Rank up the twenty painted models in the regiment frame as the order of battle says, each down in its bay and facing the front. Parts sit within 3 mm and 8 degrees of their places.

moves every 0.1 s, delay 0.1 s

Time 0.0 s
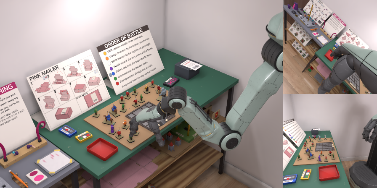C533 R506781595500600500414500550115t519487648i527625649m505626650r484626645e591786602

hold
Rm500498500
Ri497500500m500477498r500488501
Ri495500500m501448482r500451492
Ri493500499m502436455r502430465
Rm502454450r503441438
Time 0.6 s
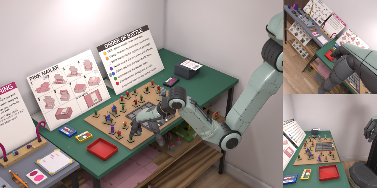C533 R506781595500600500414500550098t519487648i523624649m506585640r483591643e591786602

Rm502480465r504473445
Rm501496486
Rm500498492r500500491
Ri500501500m500500494
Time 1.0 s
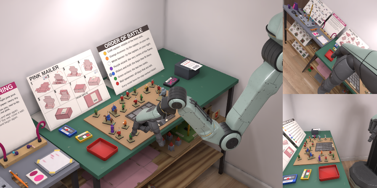C533 R506781595500600500414500550081t520487647i520621650m508553595r487548581e591786602

R501500505t500503501i500497500
R503499513500499500500t500507501i500494500
R505499528500498500500t500510501i500491500
R508498543501497500500t500511500i500490500
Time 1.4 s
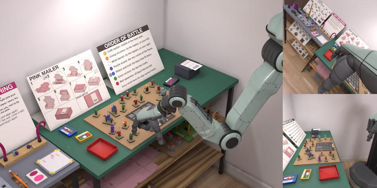C533 R507780598500600500413500549073t520492649i520615650m508553590r487548580e591786603

R510498553501496500500t500510500i500490500
R511498557501496501500t500510500i500490500
R511498558501496501500t500511500i500490500
R511498558501496500500t500511500i500489500
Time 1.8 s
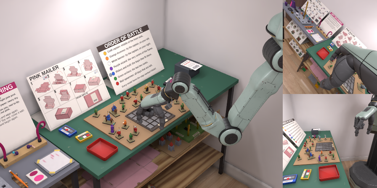C533 R511780622499600501410499544053t520505649i520603650m508553590r487548580e595789613

R511498558501497500500t500511500i500489500
R511498558501497500500t500510500i500489500
R511498558501496500500t500510500i500489500
R511498558501496500500t499510500i500489500
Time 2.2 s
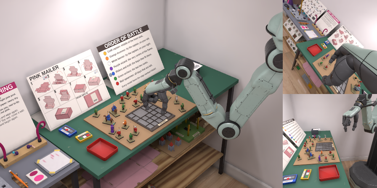C533 R517779648499600502408498539033t520519649i520589650m508553590r487548580e598790625

R511498557502496500500t500510500i501489500
R511498557502496501500t500510500i500495500
R511497558501497501500
R511497558501497500500t501508498i502489497m500500499r500500499
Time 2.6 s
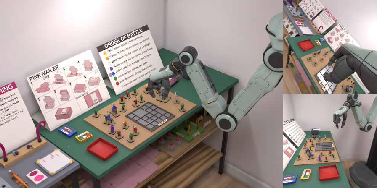C533 R522778673498600503405497533016t520531649i521578650m508553589r487548580e599789637

R511498558501496500500t500500499i500498500m500500501r499500500
R511498558501496501500t500502500m500500501r500500501
R511498557502496501500t500505499i500498499m500500499r500500499
R511498557502497501500t501517496i502485495m500499496r500500497
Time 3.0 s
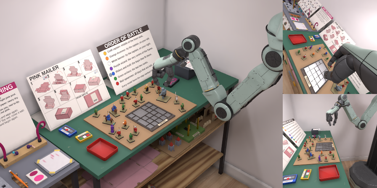C533 R527777699497600504404496527011t520534648i521575650m508553590r486548580e600785652

R511498557501497501500t500499501i500502501m500499500r501500500
R511497558501496500500t500499501i500503501m500500501r500500501
R511497558501496500500t499492503i498510503m500501502r500500502
R511498557502497501500
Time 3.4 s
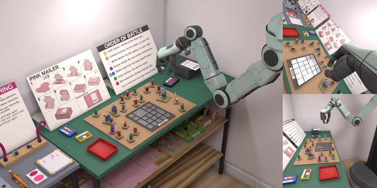C533 R532776725497600505402496520004t520539648i522572649m508552589r487548579e601778666

R511498557502497501500
R511498557501496501500t500499500i500501500
R510497556501496501500
R510498554502497501500
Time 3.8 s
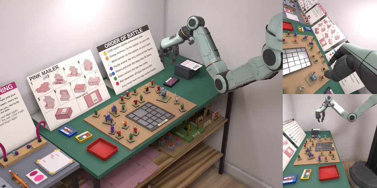C533 R537775750495600505401495515009t519536649i521576650m508553590r487548580e603767682

R508498544502497501500
R505498529
R502499514
R500500504
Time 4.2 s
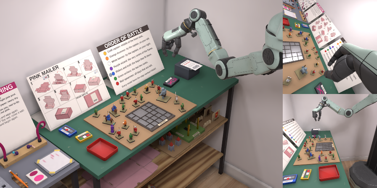C533 R541774767494600506401493511009t519536649i521576650m508553590r487548580e605756694

R499500500501500500500
hold
hold
B503500503
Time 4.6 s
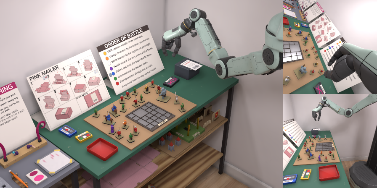C533 R541775768494600506401493511009t520536649i521576650m508553590r487548580e605755694

B509500512
R499500500 B518500525
R496501500 B527501537
B535501546
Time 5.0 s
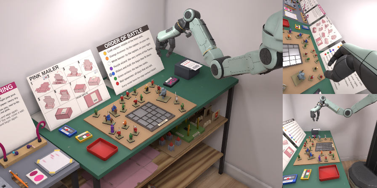C533 R529774764493600506400493506009t519536649i521576650m508553590r487548580e599755694

R496502499 B540502552
B544502557
B545502559
R500499499 B545502558
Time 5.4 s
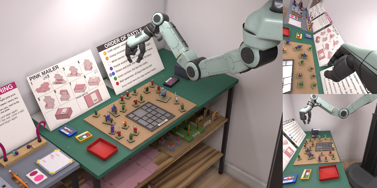C533 R487775749493600505401493489009t519536649i521576650m508553590r487548580e570755691

B542502556
B538502550
B532502542
B524501531
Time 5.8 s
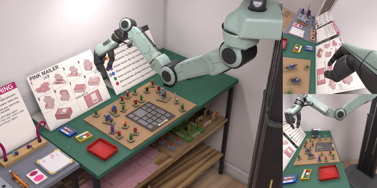C533 R449775727492600504404494473009t520536649i521576650m508553590r487548580e540755684

R503499501 B516501519
B507500508
R503498502
hold
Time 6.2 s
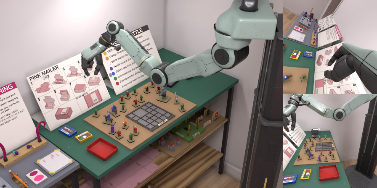C533 R438775720492600504405494468009t520536649i521576650m508553590r487548580e528755680

R501499500
hold
hold
hold
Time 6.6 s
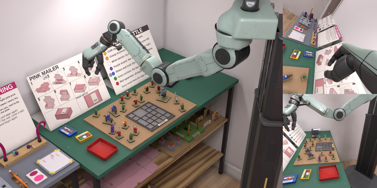C533 R439775720492600503405493468009t520536649i521576650m508553590r487548580e529755680

hold
R501502499501503500500
R500506497501506501500
R499515495502511501500
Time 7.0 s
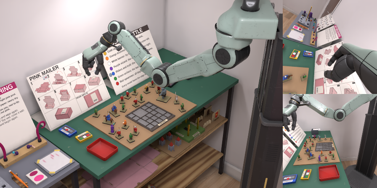C533 R439775720492600504404493471009t520536649i521576650m508553590r487548580e529756679

R499525494503515501500
R500535492504517501500
R500542492504519500500
R500547492504519500500
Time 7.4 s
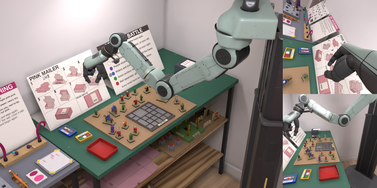C533 R439788717492599511400493494009t520536649i521576650m508553590r487548580e533767671

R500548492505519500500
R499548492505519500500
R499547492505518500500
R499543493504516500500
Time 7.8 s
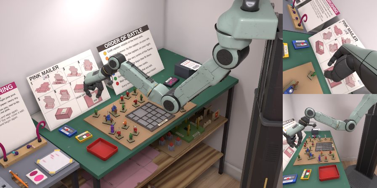C533 R439808714497598518403493522009t520536649i521576650m508553590r487548580e539778658

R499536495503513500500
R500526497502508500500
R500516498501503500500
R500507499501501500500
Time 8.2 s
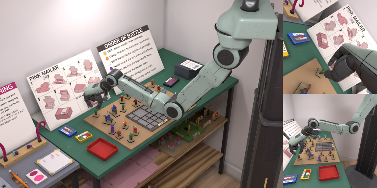C533 R439822713501598521408492538009t520536649i521576650m508553590r487548580e542782651

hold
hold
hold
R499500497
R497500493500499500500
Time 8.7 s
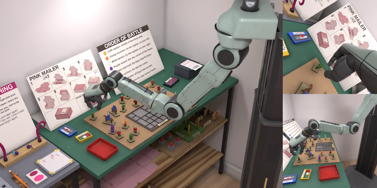C533 R439823713501597522408492538009t520536649i521576650m508553590r487548580e542782651

R495500489500498500500
R494500487
R496500491500499499500
R499501496
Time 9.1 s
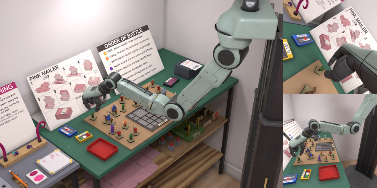C533 R437823708500597522407492536009t520536649i521576650m508553590r487548580e542782649

hold
hold
hold
R499505501
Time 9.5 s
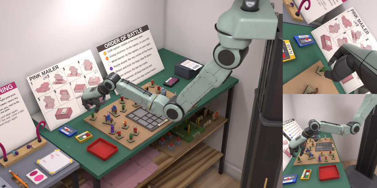C533 R437824707501597522407493536009t520536649i521576650m508553590r487548580e541782649

R499511501
R500515500
R500515500500500501500
R500512500
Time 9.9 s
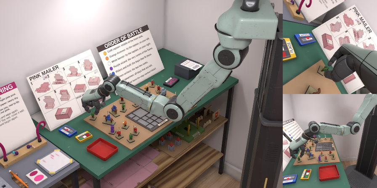C533 R436828708501598522407493536009t520536649i521576650m508553590r487548580e541782649

R500508500
R500504500
R500501500
hold
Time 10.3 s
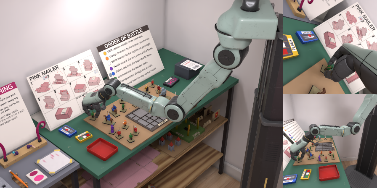C533 R436832708500598522407492536009t520536649i521576650m508553590r487548580e542783649

hold
Rt500503500i500499500
Rt500506500i500495500
hold
Rt500505500i501495500
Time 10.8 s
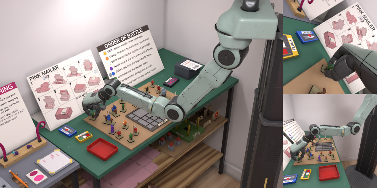C533 R436832708500598522407492536004t520539649i521573650m508553590r487548580e542783649

Rt500505500i501495500
Rt500503499i500497499
Rt501506498i501494498m500500498r500500498
Rt501510496i502490496m500499496r500500496
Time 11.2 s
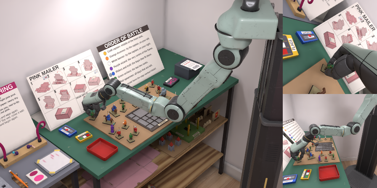C533 R436832708500597522407492536001t520541649i521571650m508553589r487548580e542783649

R501499500
R502492500500499500500t500511497i501490497m500500496r500500496
R505482501500497500500t501511497m500500496r500500497
R517470502500490500500m500500496r500500497
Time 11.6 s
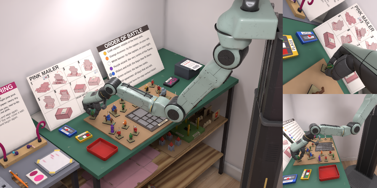C533 R437829708500597522407492535000t519543648i522570650m508552585r487548575e542783649

R529461503500483500500m500500496r500501497
R539463504499477500500
R546469505499473499500t501510497m500500496r500501497
R550483505499471499500
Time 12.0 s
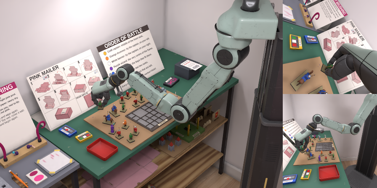C533 R450814709493597522401492507000t519543648i521570650m508553580r487549571e550786651

R551496505499469499500m500501497r500501497
R553510505499468499500
R553521506499468499500
R548530506499472499500m500501499r500501499
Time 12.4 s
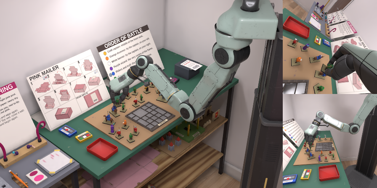C533 R473814710484597517408492462000t519543648i521570650m508554577r487550568e560788656

R540534505499476499500
R526528502499484499500
R512518501499492499500
R505510500
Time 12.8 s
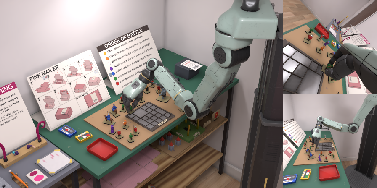C533 R487826712480597511424491436001t519543648i521570650m508554576r487551567e566789659

hold
R500501500500500499500
R500500500
hold
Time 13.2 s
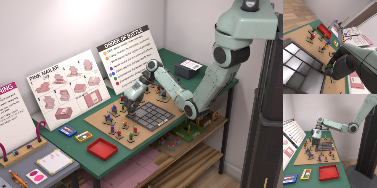C533 R488828712481598510425492435001t519543648i521570650m508554576r487551567e566788659

R499500499
R498501499500501500500
R498503500
R499505500
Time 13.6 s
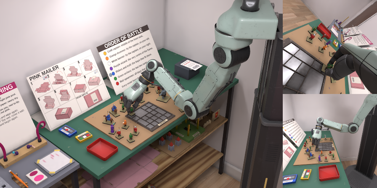C533 R487828712481598511424492435001t519543648i521570650m508554576r487551567e566788659

R500507500
R500508500
R500505500
R500502500
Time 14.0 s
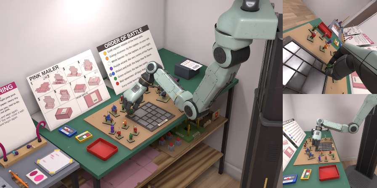C533 R487831712481598510424492435000t520543648i521570650m508554576r487551567e566789659

hold
hold
Rt502509498
R500500500500499500500t501504499i501496499
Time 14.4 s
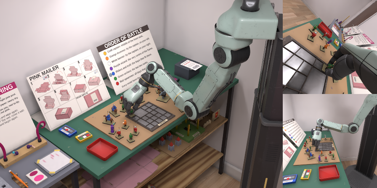C533 R487831712481598511424492435000t519543648i521570650m508554576r487551567e566789659

R500500500t500499500i500501500
hold
Rt500499500i500501500
Rt500499500i500501500
Rt500498500i499502500
Rt500500499i499500500
R500494500t500497500i499503500m500500501r500499501
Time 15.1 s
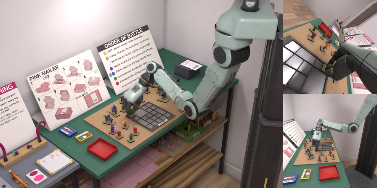C533 R487831712481598510425492435004t519540649i521572650m508554576r487551567e566788659

R500486500t500496500i499504500m500498505r500498506
R498479505499502499500m500496507r500497508
R495476512497505497500i500502500m500499505r500498508
R490482524494512495500m500500503r500499506
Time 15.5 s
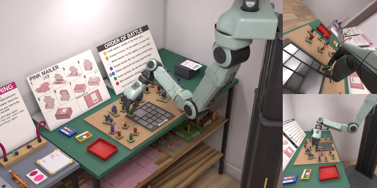C533 R487826712481598510424492436008t519537648i521576650m508552581r487549573e565788660

R485492536491518493500m500500503r500500504
R483498542489520492500m500500503
R483499543488521493500m500500503
R485500541489520495500m500500503
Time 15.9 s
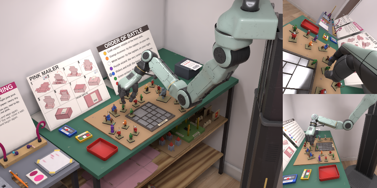C533 R482821726493600500410493456008t519536648i521576650m508551585r487548579e557779673

R487500537490518496500
R488500534491517497500m500500503
R490500528493514498500m500501502
R493500521495511499500
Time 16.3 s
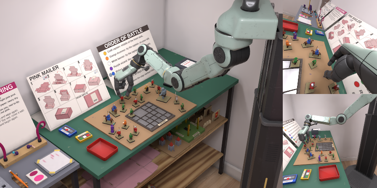C533 R476821742498599484401495484008t519536648i521576650m508551588r487548579e551765688

R496500512497507500500
hold
R500500500501500500500
hold
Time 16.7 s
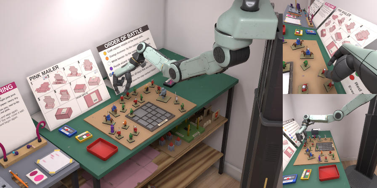C533 R474821748497598478400495495009t519536648i521576650m508552589r487548579e549759693

hold
R500504499
R500508498
R500512496
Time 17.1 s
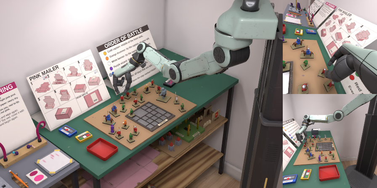C533 R474822748497598479400496495009t519536648i521576650m508552589r487548579e549759693

R500514496
R500512497
R500508498
R500504499
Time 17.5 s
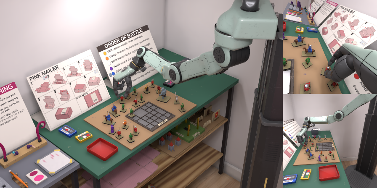C533 R474827746497598479400496494009t519536648i521576650m508552589r487548579e549760692

R501502499
hold
hold
Ri500499500
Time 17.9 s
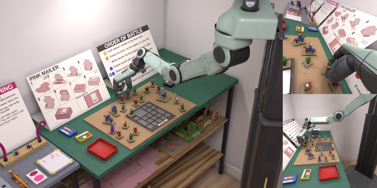C533 R474829746497598479400496495009t519536648i521576650m508552589r487548579e549760692

Rt500503500i500495500
Rt500504500i500494500
Ri500494500
Rt500504500i501494500
hold
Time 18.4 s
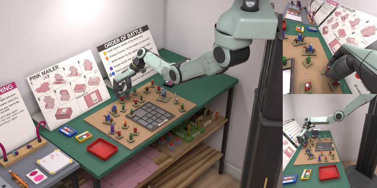C533 R474829746497598479400496495003t519540648i521571651m508552589r487548579e549760692

Rt500501500
Rt501504498i501493497m500500498r500500499
Rt501508497i501490496m500499496r500500496
Rt501510497i501490496
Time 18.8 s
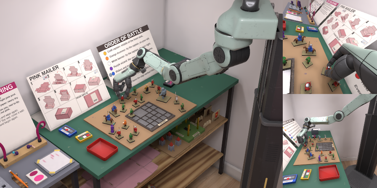C533 R474829746497598479400496495002t519540648i522568650m508552588r487548579e549760692

Rt501511497m500500496r500500496
R500494499500501500500m500500496r500500497
R501486498500502500500m500500496r500500497
R503482496500505500500m500500496r500501497
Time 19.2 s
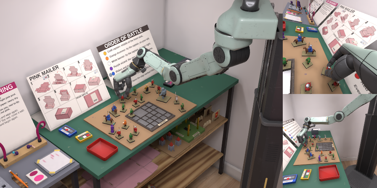C533 R474827746497598479400496496000t519540648i522568650m508552583r487548574e550761691

R505481493500508500500
R506481491500509500500m500500496r500501497
R506480491500510500500
R507483490499512500500m500501497r500501497
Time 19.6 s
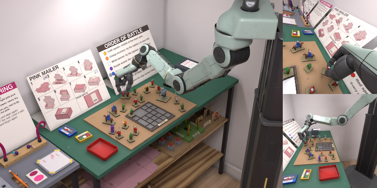C533 R476818743494598480400496508001t519540648i522568650m508552579r487549570e554770684

R509488487499515500500
R511492484499518500500
R512493483500520500500m500501499r500502499
R513496481500523499500
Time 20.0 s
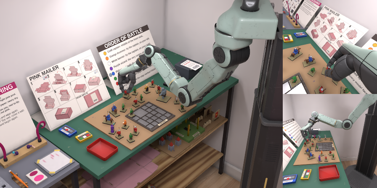C533 R480813737489598482405495532001t519540648i522568650m508553577r487550568e559780673

R514499478500526499500
R516501475500529500500
R518501472500531500500
R519501471499532500500
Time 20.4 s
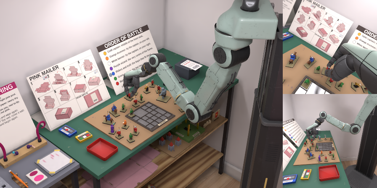C533 R487812727483598488427495568001t519540648i522568650m509554576r487552567e567790655

R518500472500532500500
R517501473500532499500
R517501473499532499500
R517501472499532499500
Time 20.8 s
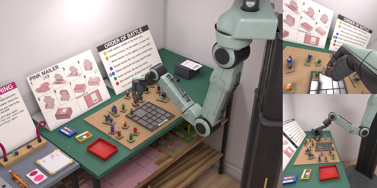C533 R494812715478598497468495595001t519540648i522568650m509554576r487552567e576796637

R517501472500533499500
R516501472500533499500
R515501473499531498500
R512501478499527498500
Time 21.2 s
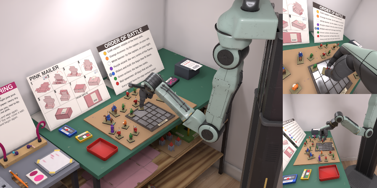C533 R502812703479597509518495598001t519540648i522568650m509554576r487552567e580797630

R508501485499518499500
R504502491499509499500
R501501497499504498500
hold
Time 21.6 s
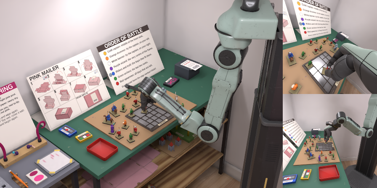C533 R506812697482597513541495591001t519540648i522568650m509554576r487552567e578797629

R499501500
hold
hold
hold
hold
